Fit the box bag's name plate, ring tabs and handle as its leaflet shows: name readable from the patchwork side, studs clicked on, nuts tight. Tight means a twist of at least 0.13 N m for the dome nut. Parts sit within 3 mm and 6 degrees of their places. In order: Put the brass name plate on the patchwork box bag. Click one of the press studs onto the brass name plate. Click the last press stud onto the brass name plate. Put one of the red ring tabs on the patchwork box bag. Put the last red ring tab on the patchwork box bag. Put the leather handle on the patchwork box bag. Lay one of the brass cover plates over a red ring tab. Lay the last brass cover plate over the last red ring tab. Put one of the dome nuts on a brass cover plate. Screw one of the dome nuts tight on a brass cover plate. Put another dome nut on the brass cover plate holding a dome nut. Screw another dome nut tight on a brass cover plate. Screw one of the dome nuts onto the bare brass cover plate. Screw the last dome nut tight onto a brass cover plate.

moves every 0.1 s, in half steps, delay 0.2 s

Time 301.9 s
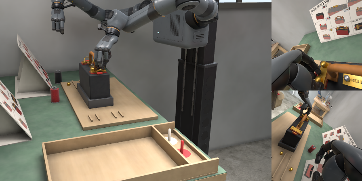C519 R399558659500600500512500401009t517529607i525564609m506544575r487540567e457544733 L464581574499600501530499595017t517469623i525435625m506436624r487459557e545506550

L501502503498462499500
Lt500496500i500501500m500501500
Lt500495498i500504498m500503498r500499500
L502500501500530500500t501492497i500505498m500503498r500500497
L500500500500576500500t500494497
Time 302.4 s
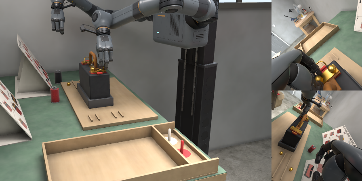C519 R398559659500600500512500401009t517529607i525564609m506544575r487540567e457544733 L464582574499600500471500596013t517468624i525438625m506438625r487460567e534510557

L502498501500606500500t501489496i499507498m500504498r500500497e566476455
L504498500500614500500t502482493i499510496m500508496r500500497
L503498499500614500500t503478492i499512496m500511496r500500497
L503498499500614500500t502477491m500511496e594494457
L503496499500614500500t501489496i500506498m500505498r500499500
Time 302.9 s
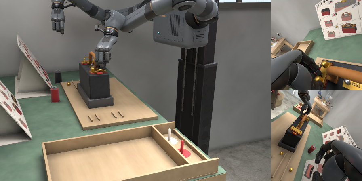C519 R399558659500600500512500401009t517529607i525564609m506544575r487540567e457544733 L464582574500600500540500591011t517466623i525439624m506438624r487460563e547506549

L503498499500612500500t500501500i500499500m500499500r500500502e577496476
L501496498501552503500t500502500i500499500m500498500
L500494500503460503500t500502500i500498500m500498500e481496507
L497496501502402501500t500502500i500499500m500498500
L497498503500386500500
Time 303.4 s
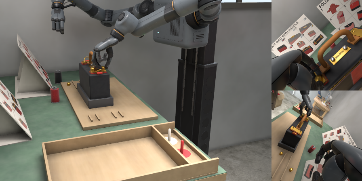C519 R399558658500600500512500401009t517529607i525564609m506544575r487540567e457544733 L465582574500600500597500525014t517467623i525437625m506437624r487460563e566505541

L497500501500384500500i500499500e407504541
L498502499500384500500t500499500i500501500m500502500
L498502499500384500500t500499500m500502500e412514553
L500504500501384498500t499502501i500501500m500500501r500500504e420516556
L499502502499414497500i500504500m500504500e441506548
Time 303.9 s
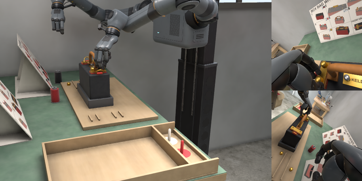C519 R399558659500600500512500401009t517529607i525564609m506544575r487540567e457544733 L464582574499600501521499598016t517469623i525436625m506436624r487460563e541507552

L501502503499460497500t501490497i500506498m500505498r500500502
Lt502477492i499512496m500511495r500500497
Lt504470488i499515494m500514493r500500497
Lt503473489r500500497
L502498501i499515495m500514494r500500497
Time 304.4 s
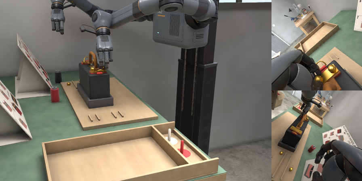C519 R398559659500600500512500401009t517529607i525564609m506544575r487540567e457544733 L464582574500600500471500596011t517466622i525439624m506439624r487460565e534508558

L502498501498530499500
L503498499499576502500t503476490m500513494r500500497
L503498499499606502500t503478491i499513495m500512494r500500497e570476453
L503498499500614500500t503481493i499511496m500511495
L503498499500614500500t502483493i499510496m500510495r500499498e590488451
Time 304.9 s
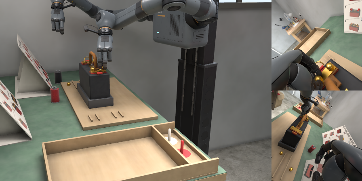C519 R398559659500600500512500401009t517529607i525564609m506544575r487540567e457544733 L464582574500600500498500600009t517465622i525439624m506439624r487460561e538507555

L503498499500614500500t502484494m500509496
L503498499499584502500t501485495i499509497m500508497r500499499
L501498498499538502500r500499499
Lt501484494r500499499
hold
